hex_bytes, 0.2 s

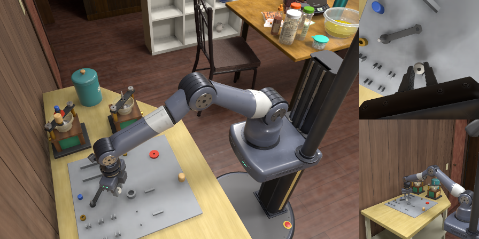R -234 924 551, 0 100 -1, 24 1 97, 24. Base. Camera 977, 0 71 70, 100 1 0

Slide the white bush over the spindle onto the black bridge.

8659526237FF804833FFF800800800
